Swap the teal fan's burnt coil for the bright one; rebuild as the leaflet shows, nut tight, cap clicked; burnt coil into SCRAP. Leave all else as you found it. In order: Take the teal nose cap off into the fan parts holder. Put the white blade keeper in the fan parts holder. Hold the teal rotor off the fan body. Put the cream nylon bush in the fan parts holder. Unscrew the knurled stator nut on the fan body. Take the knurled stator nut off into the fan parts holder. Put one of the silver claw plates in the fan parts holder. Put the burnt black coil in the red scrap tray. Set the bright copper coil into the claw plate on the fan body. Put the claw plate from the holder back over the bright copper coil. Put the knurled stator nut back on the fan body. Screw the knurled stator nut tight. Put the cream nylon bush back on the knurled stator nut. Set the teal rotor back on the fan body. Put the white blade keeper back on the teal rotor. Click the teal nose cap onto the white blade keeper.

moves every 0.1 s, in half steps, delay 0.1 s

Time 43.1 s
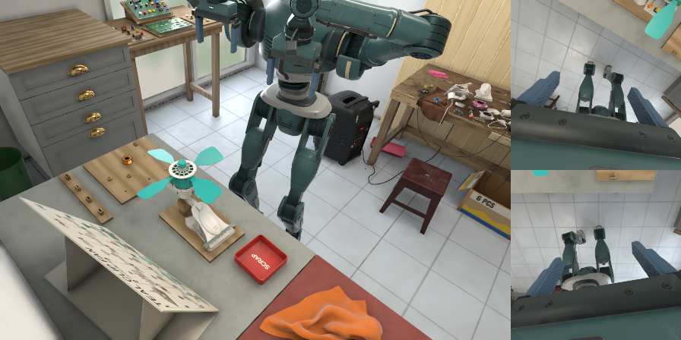C542 R479601501500600500414500551110e434559559 L533606447500600500413500550110e606564444

hold
B502502499
B506506496
B513511492
B520516488
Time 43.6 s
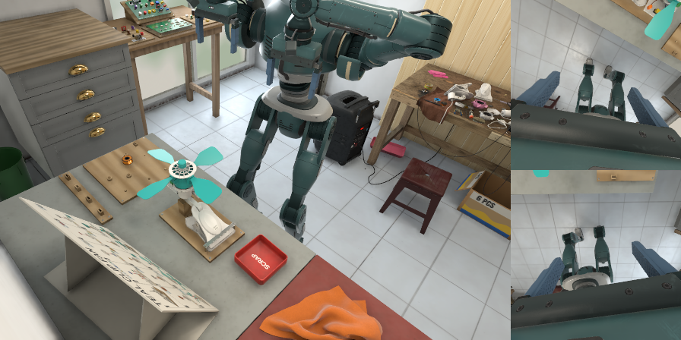C542 R480601499500600500414500552110e435559557 L532606445500600499414500551110e605564439

B526522485
B530526482
B535530479
B538532477
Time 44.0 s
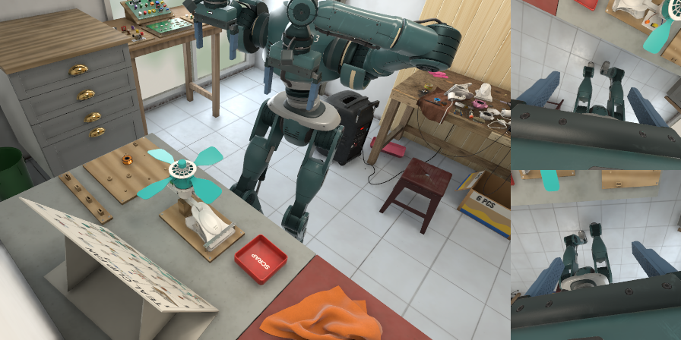C542 R480601486500600500417500556110e438559546 L529606429500600499417500556110e602564420

B541534476
B542535475
B542535475
B541534476
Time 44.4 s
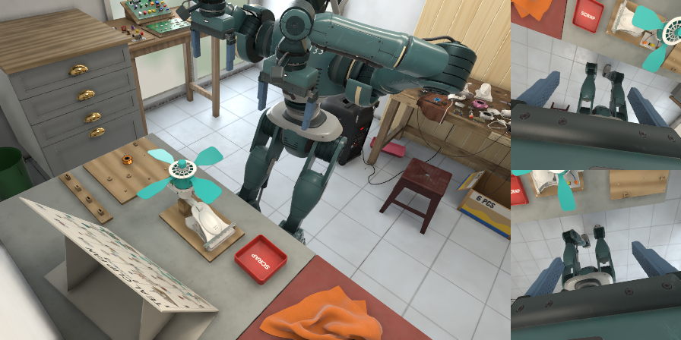C542 R478601468500600500422500562110e441559532 L524606408500600500421500562110e596564394

B538533477
B535530479
B532527481
B527522484
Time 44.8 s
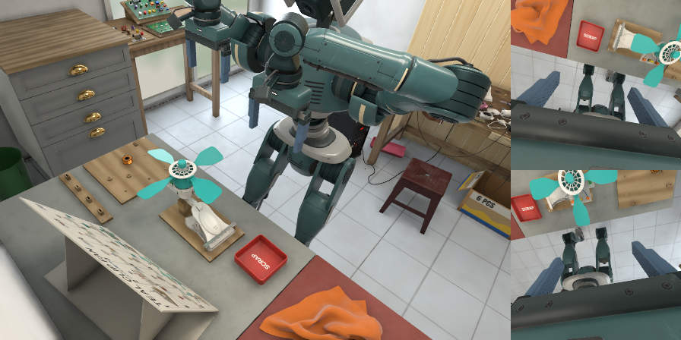C542 R477601454500600500426500567110e443559521 L518606391500600500425500566110e590564376

B521518487
B515513491
B508508495
hold
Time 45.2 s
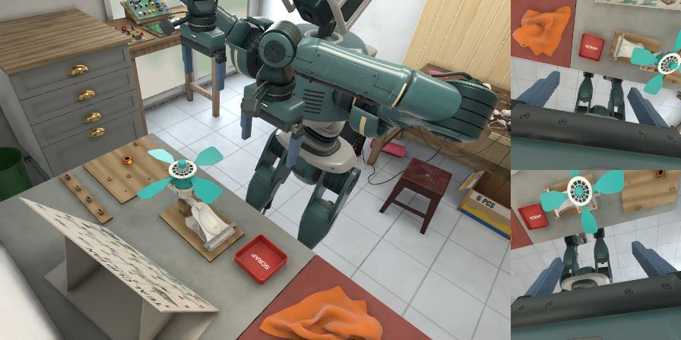C542 R475601446500600500428500569110e444559513 L514606382500600500427500569110e585564362

hold
hold
hold
hold
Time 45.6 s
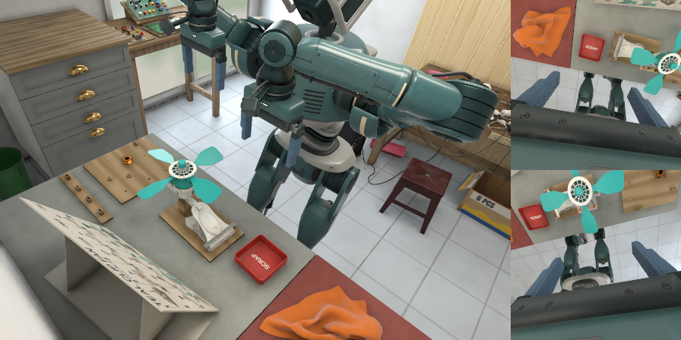C542 R475601446500600500428500569110e444559513 L515606382500600500427500569110e585564361

R483508473500500500460 L504526498500500500460
R468518448500500500460 L507554498500500500460
R460534432500500500460 L508578493500498500460
R460548432498498499460e492514452 L509588492500498500460
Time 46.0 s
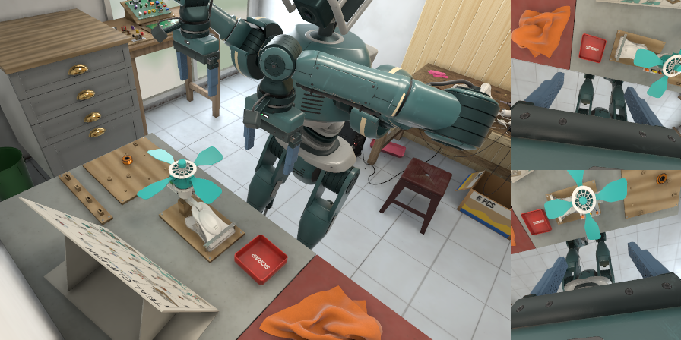C542 R471604439500600500428500569094e443560509 L515614381500600499427500569093e586567359

R464560443498498499460 L511590493500500500460
R469572452499500502460 L511586496500500500460e511532486
R476582460499500502463 L508572496502500501460e508526491
R481586469 L507550495502500501467
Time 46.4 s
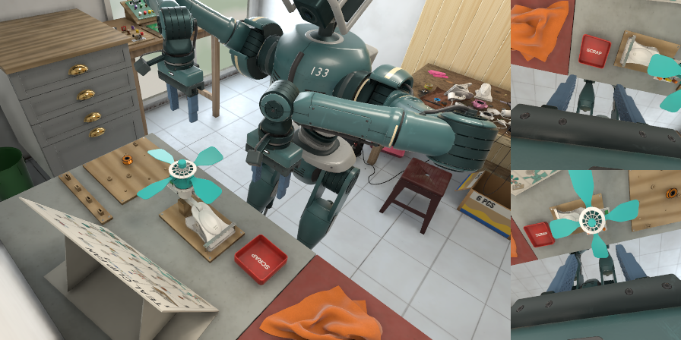C542 R464618427500600501428500569058e441564499 L518633380500600499427500568057e588575356

R488590480 L504526498
R493588487
R495578493499498502500e492526488
R497562497
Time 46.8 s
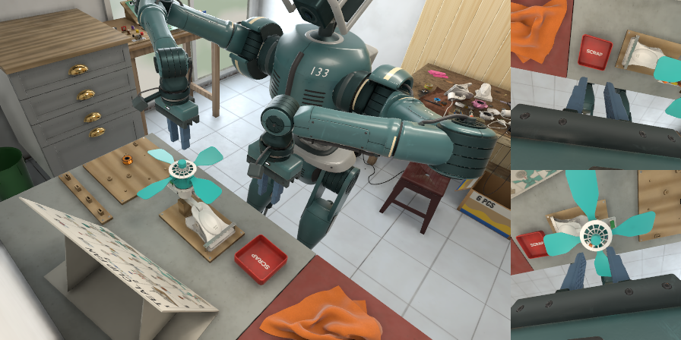C542 R461639423500600500427500568034e438573493 L518638380499600500427499568028e589578355

R500536500
L500500500
hold
hold
hold
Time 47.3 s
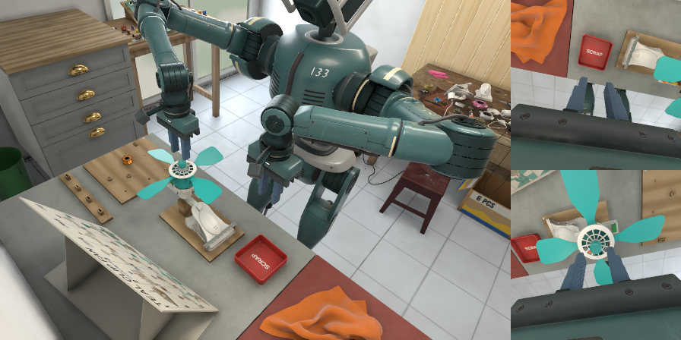C542 R461643423499600500427500568034e437575492 L518638380499600500427499568028e589578355

R500518500
R500536500
R502544501
R500540500
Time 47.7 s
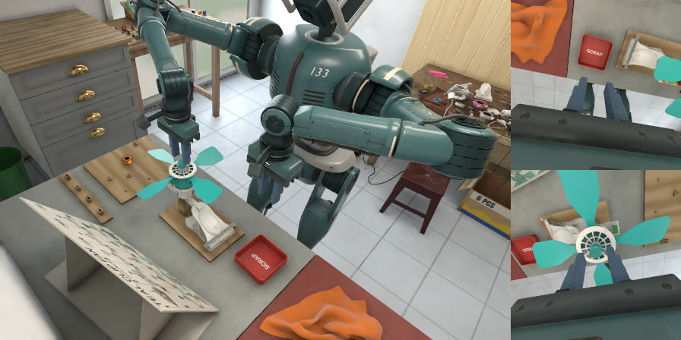C542 R461648423499600500427500568034e437577492 L518638380499600500427499568028e589578355

R501526498
hold
hold
hold
R502500501500500500466
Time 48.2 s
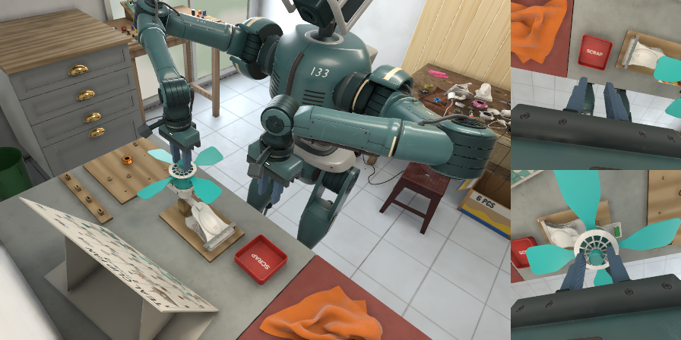C542 R461653423499600500427500568034e436579490 L518638380499600500427499568028e589578355

hold
hold
hold
hold
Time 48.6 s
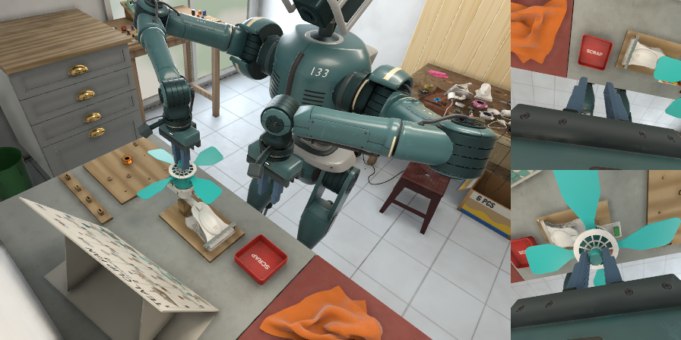C542 R461653423499600500427500568021e436579491 L518638380499600500427499568028e589578355

hold
R500488500
R500470500
R493454512e502478523
R478454534e498480547
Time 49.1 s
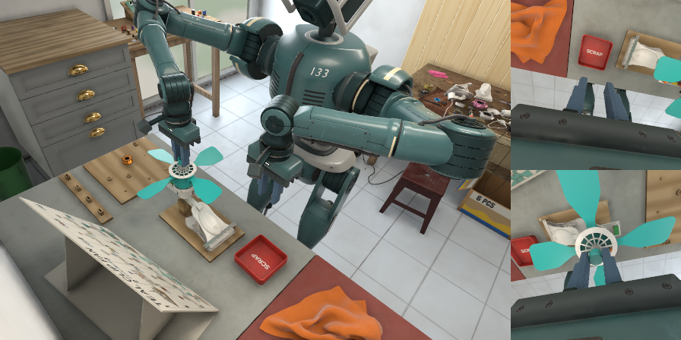C542 R461649423499600500427500568021e437578491 L518638380499600500427499568028e589578355

R462468559501500498500e492492573
R449486579e488508594
R443504590e491522603
R441520591e496530603
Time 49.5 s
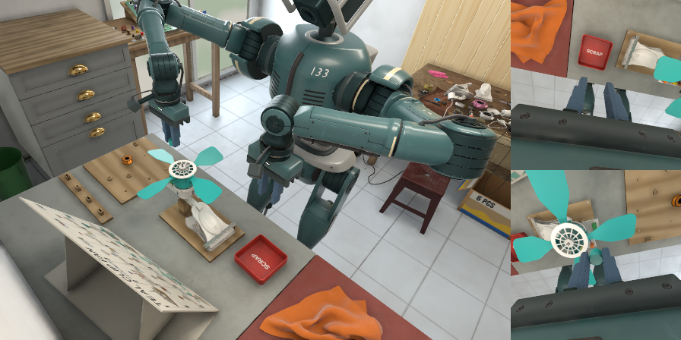C542 R451644439500600500427500568021e435578512 L518638380499600500427499568028e589578355

R444532588
R446540585
R449550582
R450558578
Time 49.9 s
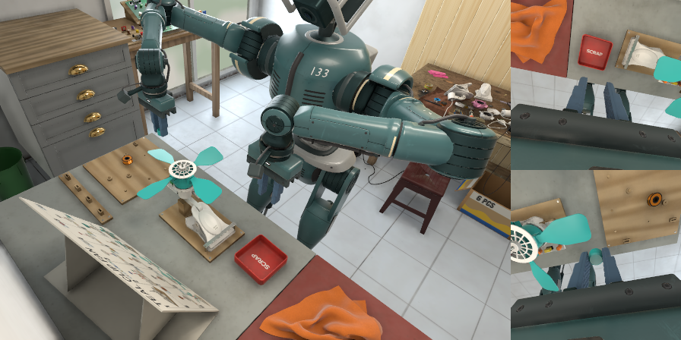C542 R440651456500600500427500568021e435585528 L518638380499600500427499568028e589578355

R455566572
R460576565
R465584556
R469592547499500502500
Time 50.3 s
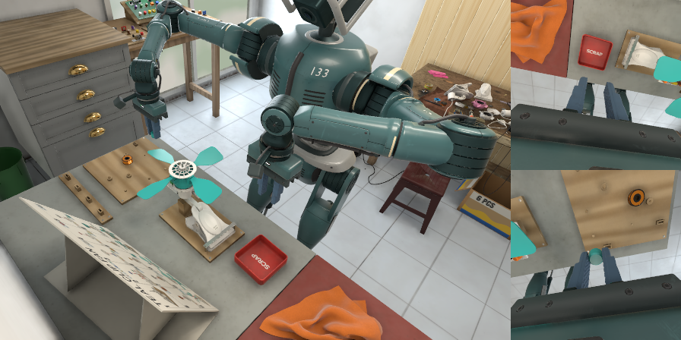C542 R430668473501600501427500568021e440597544 L518638380499600500427499568028e589578355

R474598538
R482602529
R489596520
R495582509e491522482 Le500500500
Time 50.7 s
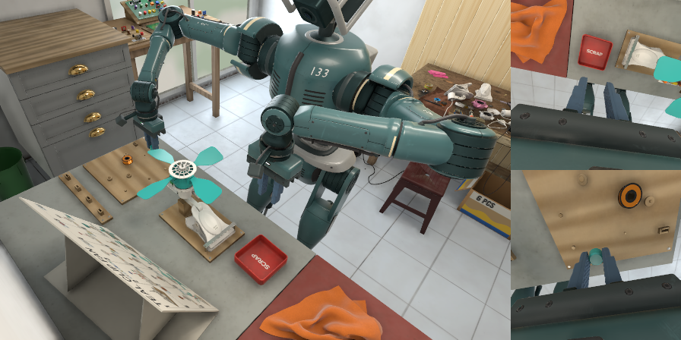C542 R426690479500600500427500568021e440601544 L518638380499600500427499568028e589578355

R497562503e493522484
R499542502e496518489
R501522498
hold
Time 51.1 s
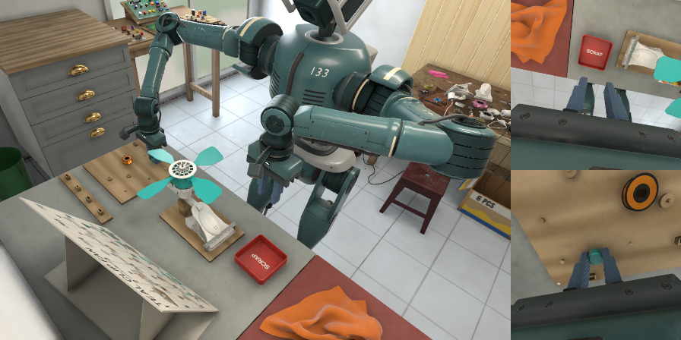C542 R426700480500600500427500568021e439605542 L518638380499600500427499568028e589577355

hold
R500502500
hold
R500502500500500500513
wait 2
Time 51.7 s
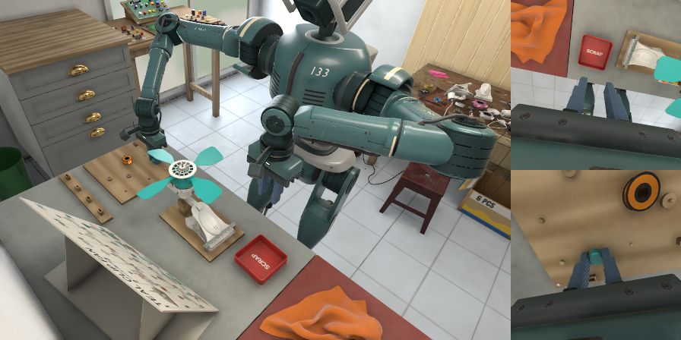C542 R426700480500600500427499568029e439605541 L518638380499600500427499568028e589577355

hold
R500490500
R500476500
R501452498
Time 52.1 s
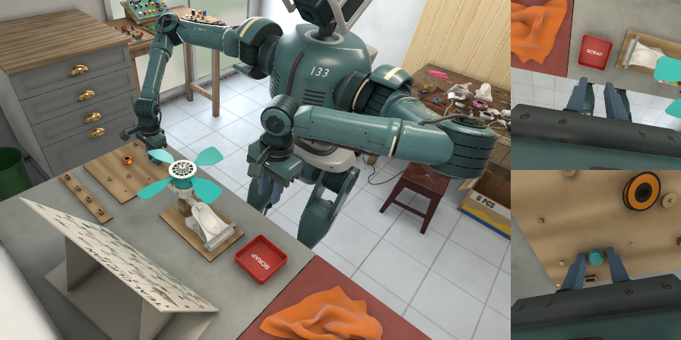C542 R426699480500600500427500568034e439605543 L518638380499600500427499568028e589577355

R502424494
R506404489
R511398483
R517400473
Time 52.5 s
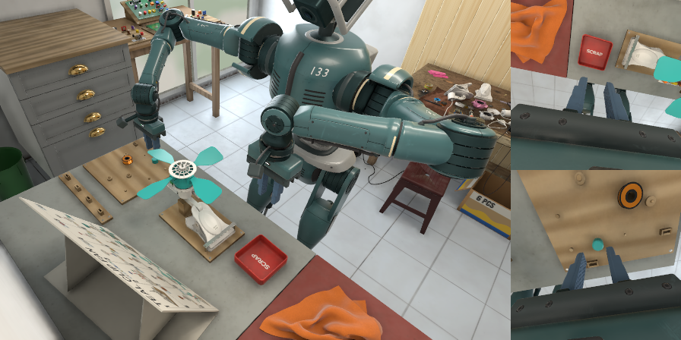C542 R427685479499600500427500568034e441603547 L518638380499600500427499568028e589577355

R525406463501500498500
R531410453
R534416445e480466458
R539426436e476464444
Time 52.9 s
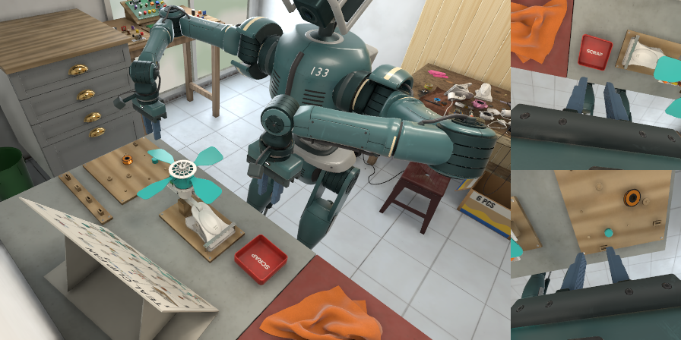C542 R431664471500600500427500568034e440599545 L518638380499600500427499568028e589577355

R544434430e475468433
R548446425e476466424
R551454421e481462412
R552464416e485466411
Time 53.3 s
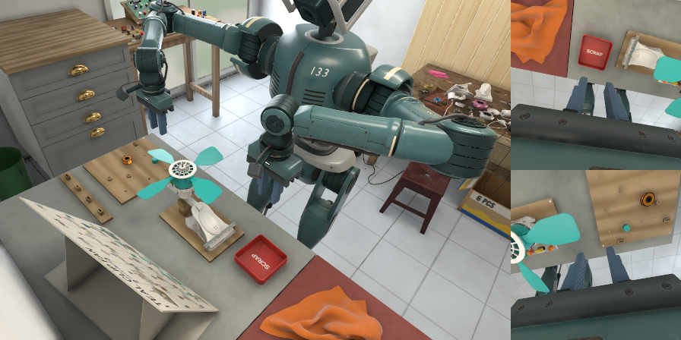C542 R442648454500600501427499568034e434589525 L518638380499600500427500568028e589578355

R555474413e491468403
R556486412
R556496412
R551514421
